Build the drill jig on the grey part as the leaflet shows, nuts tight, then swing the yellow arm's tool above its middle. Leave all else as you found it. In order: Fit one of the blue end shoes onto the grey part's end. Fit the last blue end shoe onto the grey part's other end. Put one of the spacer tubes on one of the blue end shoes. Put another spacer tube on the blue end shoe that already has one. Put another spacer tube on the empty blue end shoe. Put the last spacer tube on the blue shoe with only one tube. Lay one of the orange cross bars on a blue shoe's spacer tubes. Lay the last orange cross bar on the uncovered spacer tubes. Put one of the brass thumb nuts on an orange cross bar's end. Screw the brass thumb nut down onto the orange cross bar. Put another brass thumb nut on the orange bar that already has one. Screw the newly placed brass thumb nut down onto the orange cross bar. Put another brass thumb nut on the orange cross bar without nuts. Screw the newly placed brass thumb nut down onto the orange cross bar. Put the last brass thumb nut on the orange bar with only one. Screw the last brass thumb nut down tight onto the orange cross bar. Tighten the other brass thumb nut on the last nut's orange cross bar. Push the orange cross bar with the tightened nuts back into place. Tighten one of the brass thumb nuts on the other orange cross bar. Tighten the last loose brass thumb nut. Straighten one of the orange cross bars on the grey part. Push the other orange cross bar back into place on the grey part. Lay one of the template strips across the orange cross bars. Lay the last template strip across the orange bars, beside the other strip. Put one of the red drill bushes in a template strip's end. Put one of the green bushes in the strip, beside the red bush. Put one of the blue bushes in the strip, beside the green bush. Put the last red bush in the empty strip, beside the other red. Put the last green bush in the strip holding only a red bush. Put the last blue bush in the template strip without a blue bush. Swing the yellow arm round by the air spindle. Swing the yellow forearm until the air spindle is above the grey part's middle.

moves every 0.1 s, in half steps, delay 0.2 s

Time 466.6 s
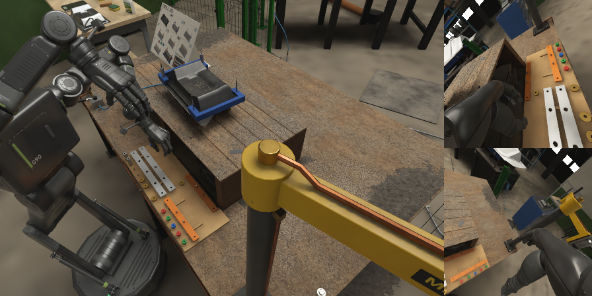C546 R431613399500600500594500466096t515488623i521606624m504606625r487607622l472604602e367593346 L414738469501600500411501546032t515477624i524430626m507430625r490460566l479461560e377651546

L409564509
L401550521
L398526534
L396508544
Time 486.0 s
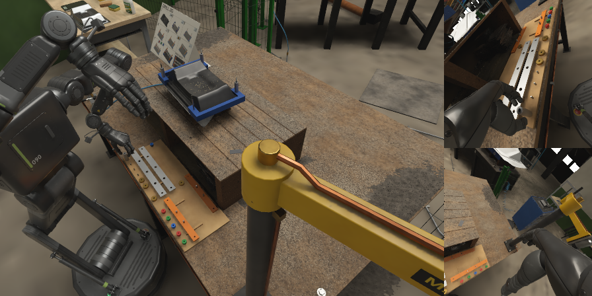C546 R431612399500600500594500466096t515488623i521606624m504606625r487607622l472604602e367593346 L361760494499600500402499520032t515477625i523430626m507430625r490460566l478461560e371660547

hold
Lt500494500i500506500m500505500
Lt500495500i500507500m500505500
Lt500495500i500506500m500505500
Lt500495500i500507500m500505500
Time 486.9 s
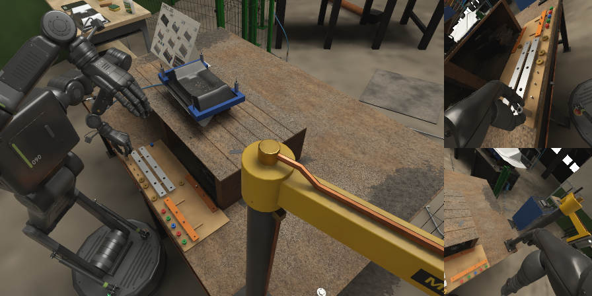C546 R431612399500600500594500466096t515488623i521606624m504606625r487607622l472604602e367593346 L361759494499600500402499520013t514469625i524441626m507442626r490460566l478461560e371660547

Lt501485496i499508498m499503498r500500497l501500497
Lm499504498
Lt502488497m500505498r500500497l501499497
Li498508497m500505498r500500497
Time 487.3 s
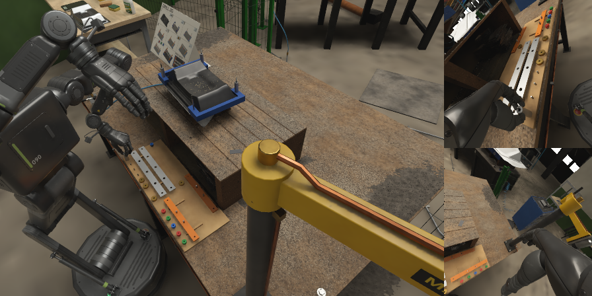C546 R431612399500600500594500466096t515488623i521606624m504606625r487607622l472604602e367593346 L361760494499600500402499520009t514466624i525442626m506441625r490460564l479461557e371660547

Lt503489497i497509497r500500497l500500498
Lr500500497l500500498
Lt504488496l500500498
Lr500499497l500499498
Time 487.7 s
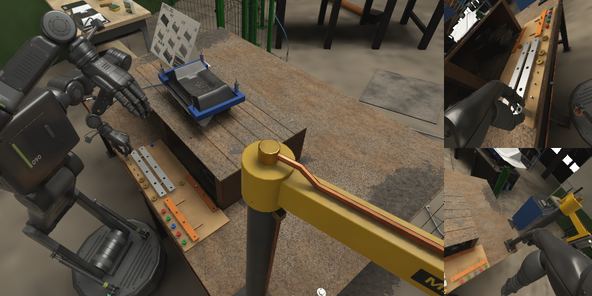C546 R431612399500600500594500466096t515488623i521606624m504606625r487607622l472604602e367593346 L361760494499600500402499520009t513466625i524443626m506442625r490460560l479460554e371660547

L501492498l500499498
L501484498t503489497i498508497
L501476498r500499499l500499499
L503472499
L518468503500498500500
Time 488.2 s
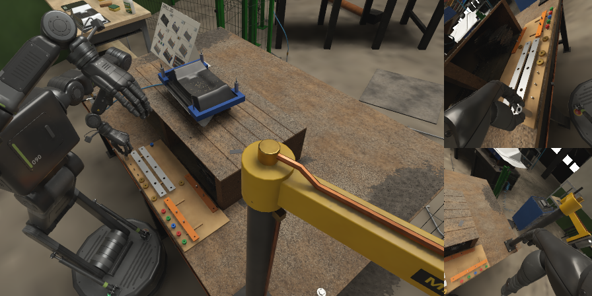C546 R431613399500600500594500466096t515488623i521606624m504606625r487607622l472604602e367593346 L361758494499600500402499520009t514466624i524443626m506442625r490459557l478459552e371658547

L540466506500496500500r499499499
L573472506500496500500
L597482502500496500500
L609490489
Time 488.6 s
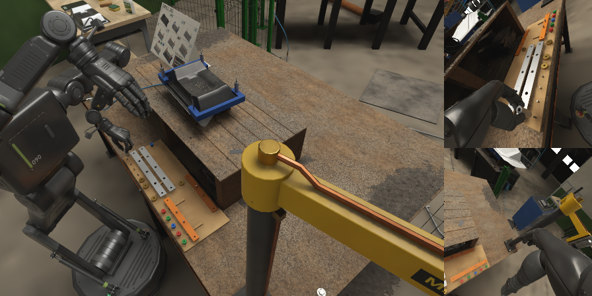C546 R431612399500600500594500466096t515488623i521606624m504606625r487607622l472604602e367593346 L366752496499600500402499518009t514466625i524443626m506442625r490458556l478458551e372648548

L611490477t503487496r500499499
L605486460501502498500t503486496i498509497m500505498
L596482448t503485495m500506497
L588476437500504500500
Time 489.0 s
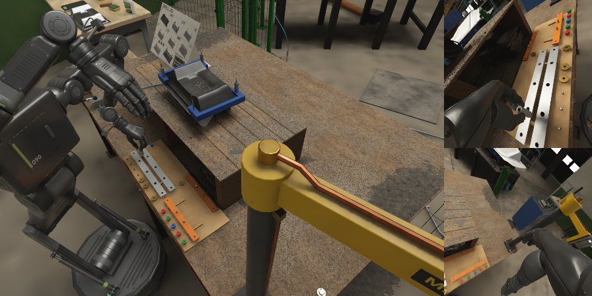C546 R431613399500600500594500466096t515488623i521606624m504606625r487607622l472604602e367593346 L388750493499600500401499517009t514466624i524443626m506442625r490457556l478458551e372643548

L584470429500506500500i498510496
L581462426500506500500
L575456425501504498500
L572448428501504498500
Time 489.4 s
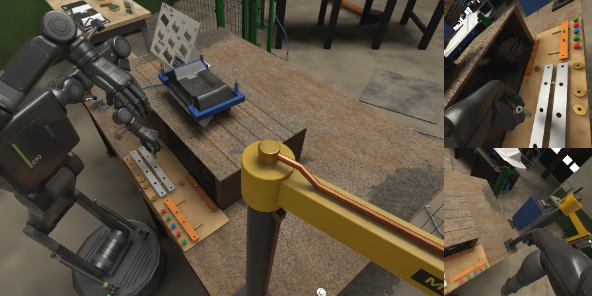C546 R431613399500600500594500466096t515488623i521606624m504606625r487607622l472604602e367593346 L406745480499600500402499520008t514466624i524443626m506442625r490457556l478458551e375650547

L568440433
L563428445500500500500
L560416454498496499500
L553406473498492499500
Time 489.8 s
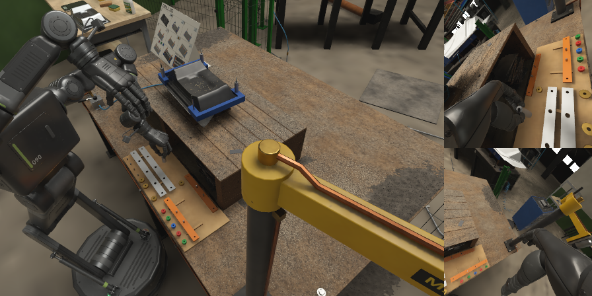C546 R431613399500600500594500466096t515488623i521606624m504606625r487607622l472604602e367593346 L421734466500600501403500522008t514466624i524443626m506442625r490457556l478458551e381658543

L544400491500488500500
L538396506500486500500
L534396517501484498500
L532394529501482498500
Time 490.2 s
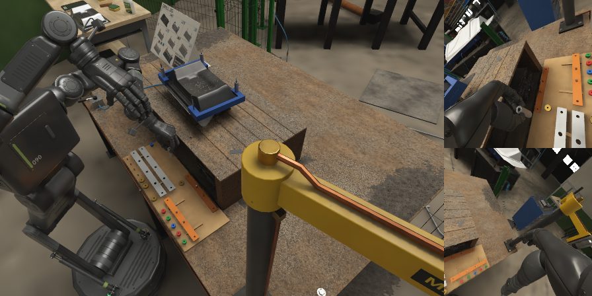C546 R431613399499600500594500466096t515488623i521606624m504606625r487607622l472604602e367593346 L432715462500600500401500516008t514466624i524443626m506442625r490457556l478458551e385657542

L530394535500482500500
L530398541500480500500
L531400543500480500500
L534402547500480500500
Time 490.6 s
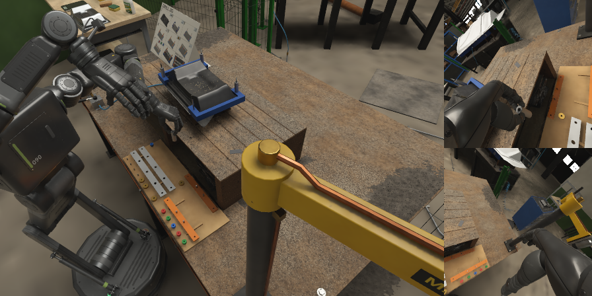C546 R431613399499600500594500466096t515488623i521606624m504606625r487607622l472604602e367593346 L438694468500600500400500504008t514466624i524443626m506442625r490457556l478458551e384652543

L537402550502480501500
L539408551502482501500e515490493
L543412550500482500500e522492487
L548414554501480498500e528496483
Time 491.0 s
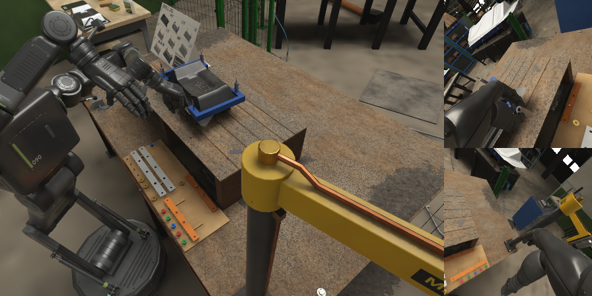C546 R431613399500600500594500466096t515488623i521606624m504606625r487607622l472604602e367593346 L446675478500600500401500490008t514466624i524443626m506442625r490457556l478458551e386649542

L548424554501480498500t505485495e530500481
L543448546501484498500e523498485
L530480533502488501500e511498493
L515496516
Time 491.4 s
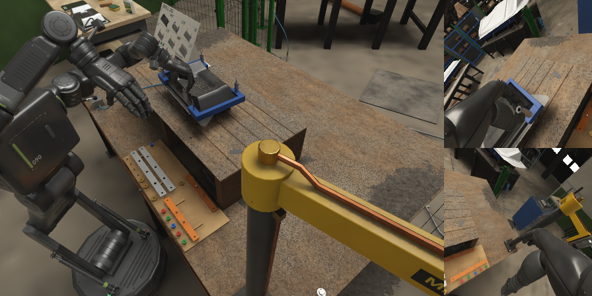C546 R431613399500600500594500466096t515488623i521606624m504606625r487607622l472604602e367593346 L456659489500600499403500477008t514466624i524443626m506442625r490457556l478458551e391649539

hold
L498498499501500498500
hold
hold
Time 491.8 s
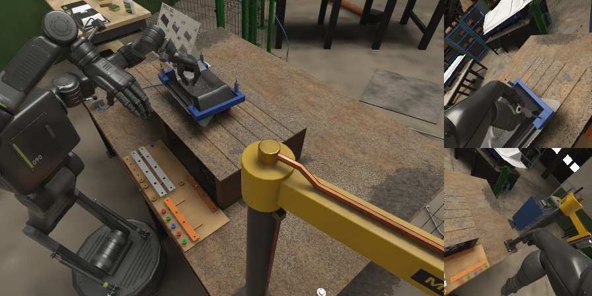C546 R431613399499600500594500466096t515488623i521606624m504606625r487607622l472604602e367593346 L459658493499600500404500473008t515466624i524443626m506442625r490457556l478458551e392649538

L497500497501500498500
L495502496501500496500
L493506495500500494500
L491506495500500494500
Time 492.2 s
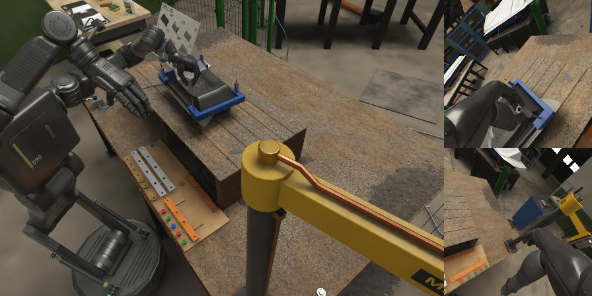C546 R431613399499600500594500466096t515488623i521606624m504606625r487607622l472604602e367593346 L459658493501600500404501473008t515466624i524443626m506442625r490457556l478458551e391649539

L493508495500500496500
L494508498
L498508499
L499508497
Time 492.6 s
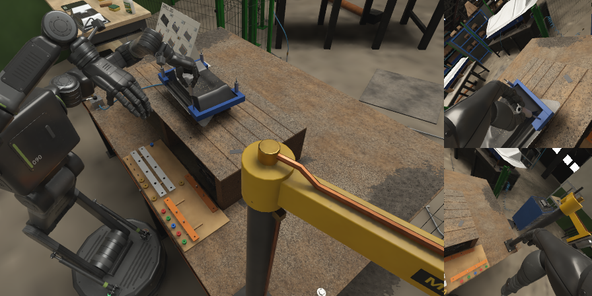C546 R431613399499600500594500466096t515488623i521606624m504606625r487607622l472604602e367593346 L458660492504600501404504473008t515466624i524443626m506442625r490457556l478458551e388649540

L499506497
hold
hold
hold
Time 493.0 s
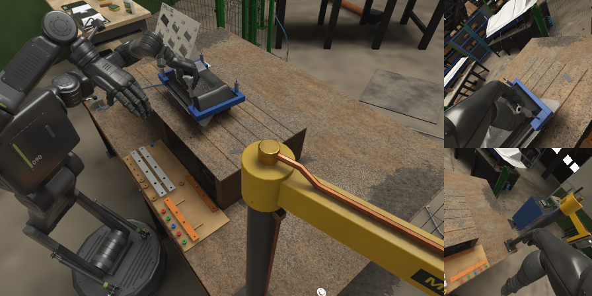C546 R431613399499600500594500466096t515488623i521606624m504606625r487607622l472604602e367593346 L458662492504600500404504473008t515466624i524443626m506442625r490457556l478458551e388649541

hold
Lt503485495i497511496
L494496498
hold
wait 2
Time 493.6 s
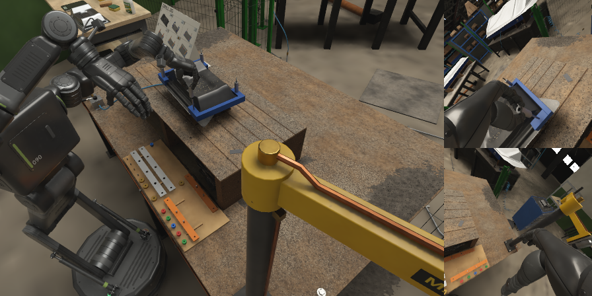C546 R431613399499600500594500466096t515488623i521606624m504606625r487607622l472604602e367593346 L458662492504600500404504473009t514466624i524443626m506442625r490457556l478458551e387649541

L496518499
L496538499
L496550499
L496548499
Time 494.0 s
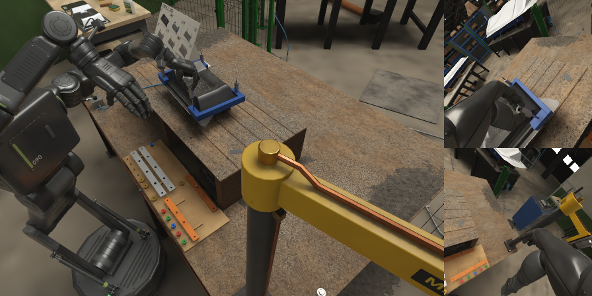C546 R431613399499600500594500466096t515488623i521606624m504606625r487607622l472604602e367593346 L458666492504600501404504473009t514466624i524443626m506442625r490457556l478458551e386648542

L496548499
L496544499
L496534499
L496524499
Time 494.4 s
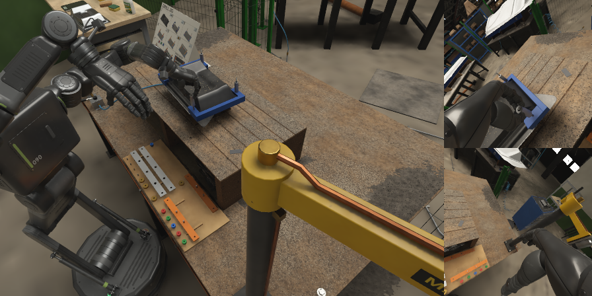C546 R432613399499600500594500466096t515488623i521606624m504606625r487607622l472604602e367593346 L458676492504600500404504473008t514465624i524443626m506441625r490457556l478458551e382648544

L496512499
hold
hold
Lt502489497i498508497m500505498
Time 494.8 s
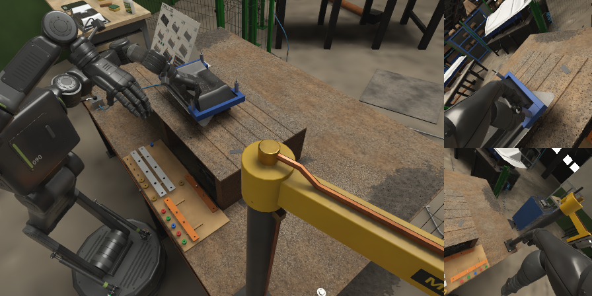C546 R431613399499600500594500466096t515488623i521606624m504606625r487607622l472604602e367593346 L458680492504600500404504473008t514465624i524443626m506441625r490457556l478458551e381648544

Lt501496499i499503499m500502499
Lt500501500i500499500m500499500
Lt500501500i500499500m500499500
Lt500502500i500499500m500498500
Lt500502500i500498500m500498500
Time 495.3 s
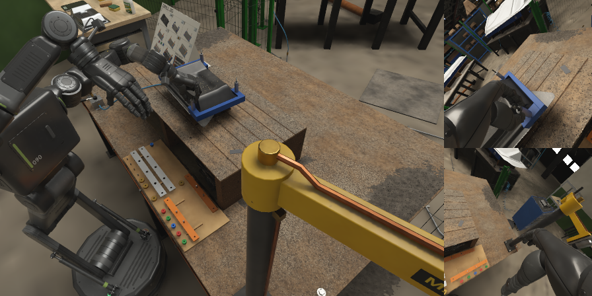C546 R431613399499600500594500466096t515488623i521606624m504606625r487607622l472604602e367593346 L458680492504600500404504473012t514467624i524441626m506440625r490457556l478458551e381648544

Lt500505500i500494499m500494500r500501501l500501501
Lt501510500i500486499m500489500r500501502l500500503
Lt501510500i499488499m500490500r500502506l501502505
Li500493500r500501504l500501503
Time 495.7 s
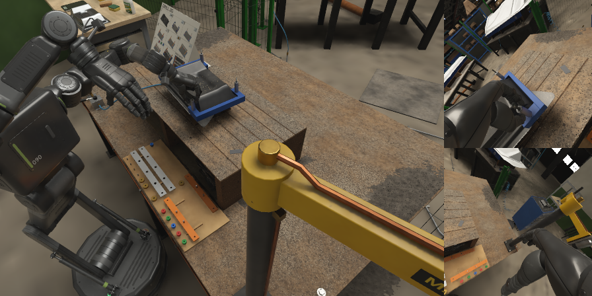C546 R431613399499600500594500466096t515488623i521606624m504606625r487607622l472604602e367593346 L458680492504600500404504473020t514471624i524436626m506435625r490458556l478459552e381648544

Li500499500l501502503
Lr500500502l501501503
hold
Lr500500502
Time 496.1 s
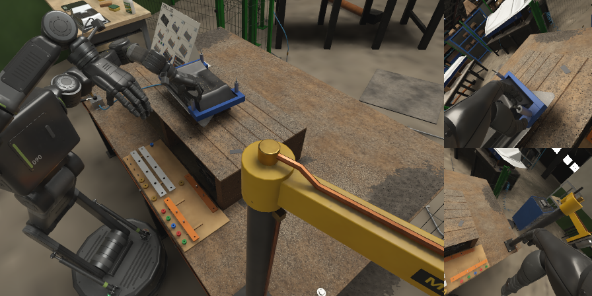C546 R431613399499600500594500466096t515488623i521606624m504606625r487607622l472604602e367593346 L458680492504600500404504473037t515479624i524427625m506427625r490459561l478461556e381648544

Lr500500502l500500502
L499494497r500500502
L499486497r500500502l500500501
L499462497
L498442495
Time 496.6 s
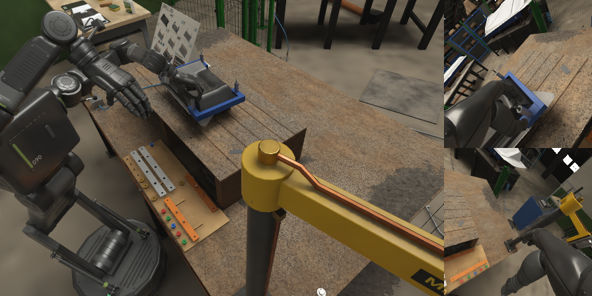C546 R431613399499600500594500466096t515488623i521606624m504606625r487607622l472604602e367593346 L458679492504600500404504473038t515479624i524427625m506427625r490459565l478461560e381648544

L502446477
L509468454500498500500
L512506428
L511538408502498501500
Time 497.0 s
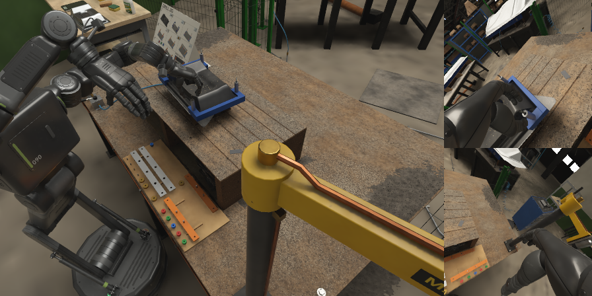C546 R431613399500600500594500466096t515488623i521606624m504606625r487607622l472604602e367593346 L458670488504600500404504473038t515479624i524427625m506427625r490459565l478461560e388650540

L498560401502498501500
L487568403499498502500
L473574411499498502500e538540455
L467578417e531540456
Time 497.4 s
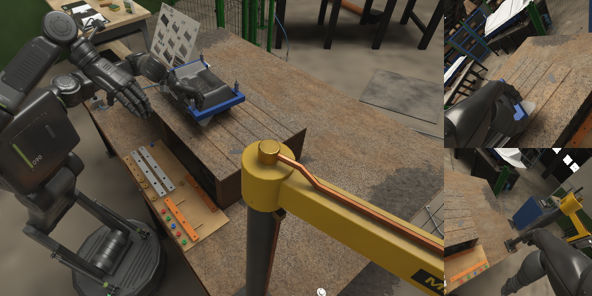C546 R432613399499600500594500466096t515488623i521606624m504606625r487607622l472604602e367593346 L459680470503600501404503471038t515479624i524427625m506427625r490459565l478461560e401659529

L465580423500498500500e527542457
L467586424e526548452
L472588426499500502500
L477588430499500502500
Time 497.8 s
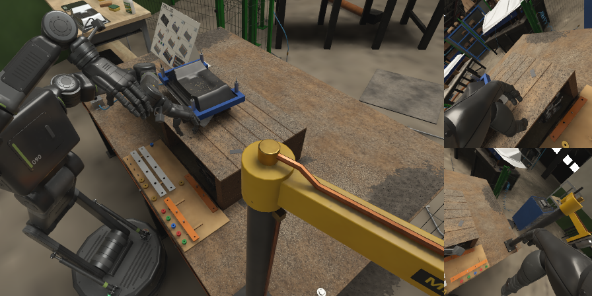C546 R431613399499600500594500466096t515488623i521606624m504606625r487607622l472604602e367593346 L453697454503600501405503470038t515479624i524427625m506427625r490459565l478461560e407668520

L480590428
L482592427
L486590429500498500500
L486590429499494502500e506550432
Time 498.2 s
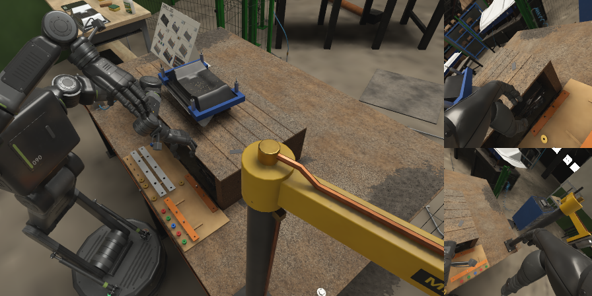C546 R432613399499600500594500466096t515488623i521606624m504606625r487607622l472604602e367594346 L449716439502600500405502470038t515479624i524427625m506427625r490459565l478461560e411679508

L485590426500492500500e504548427
L484588423500488500500e500550421
L480584422500482500500e494554412
L476584423500476500500e487554403
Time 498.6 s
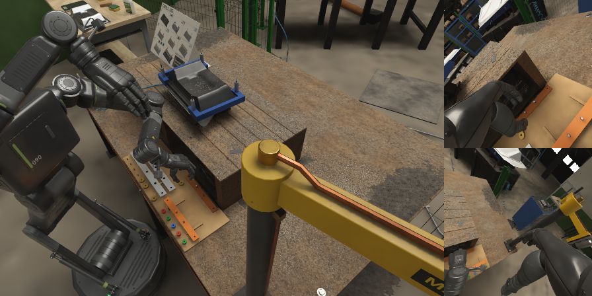C546 R432613399499600500594500466096t515488623i521606624m504606625r487607622l472604602e367593346 L447735424501600501407501464038t515479624i524427625m506427625r490459565l478461560e411690493

L471582423500470500500e478552398
L469580429500466500500e471546400
L475570448498472499500
L484556468498482499500
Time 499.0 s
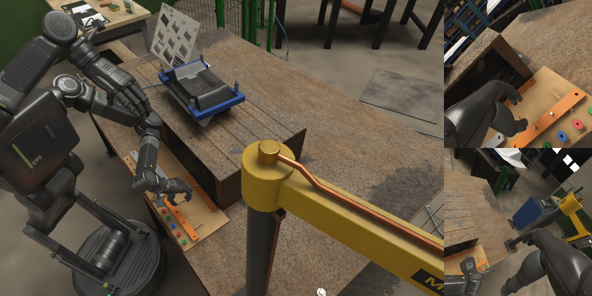C546 R431613399499600500594500466096t515488623i521606624m504606625r487607622l472604602e367593346 L441752409500600501415500447038t515479624i524427625m506427625r490459565l478461560e407700473

L492532488500492500500
hold
hold
hold
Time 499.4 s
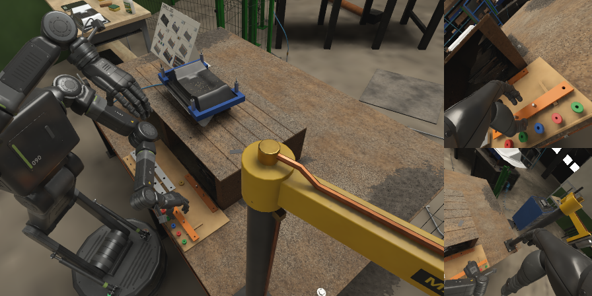C546 R431613399499600500594500466096t515488623i521606624m504606625r487607622l472604602e367593346 L439760405500600501420500440038t515479624i524427625m506427625r490459565l478461560e404704466

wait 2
L502512501498500499500
L502526501
L501534503
L500532500
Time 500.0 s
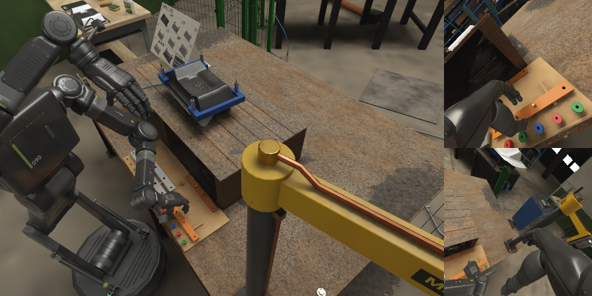C546 R431613399499600500594500466096t515488623i521606624m504606625r487607622l472604602e367593346 L440762405500600500420500440038t515479624i524427625m506427625r490459565l478461560e403705466

L498520499
hold
hold
hold
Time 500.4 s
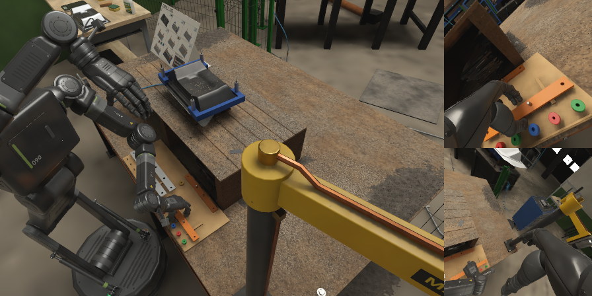C546 R431613399499600500594500466096t515488623i521606624m504606625r487607622l472604602e367593346 L440768405500600500420500440038t515479624i524427625m506427625r490459565l478461560e402706466

hold
hold
L499498502
hold
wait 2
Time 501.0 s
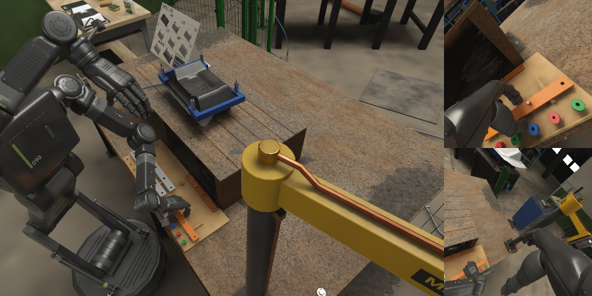C546 R431613399499600500594500466096t515488623i521606624m504606625r487607622l472604602e367593346 L440768405500600500420500440038t515479624i524427625m506427625r490459565l478461560e402706466

Lt500495500i500505500m500505500
hold
Lt500495500i500505500m500505500
Lt500501500i500505500m500505500
Li500505500m500505500
Li500505500m500505500
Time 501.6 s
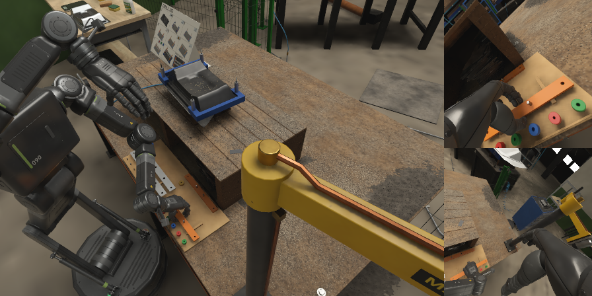C546 R431613399499600500594500466096t515488623i521606624m504606625r487607622l472604602e367593346 L440768405500600500420500440028t515475625i524432625m506432625r490459565l478461560e402706466

Lt501491498i499503499m500503498l500500499
Lt502481496i499505498m500505497r500500497l501500497
Lt502474493i498508497m500508496
L498498499t502478493i499510496r500500497l501499497
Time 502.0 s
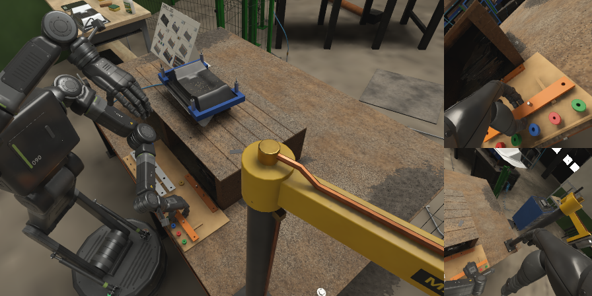C546 R431613399499600500594500466096t515488623i521606624m504606625r487607622l472604602e367593346 L440768405500600500420500440025t515476624i524436625m506436625r490459565l478461559e402706466

Lt501478493i499512496m499511496r500500497l501499497
hold
Lr500500497l500500498
hold
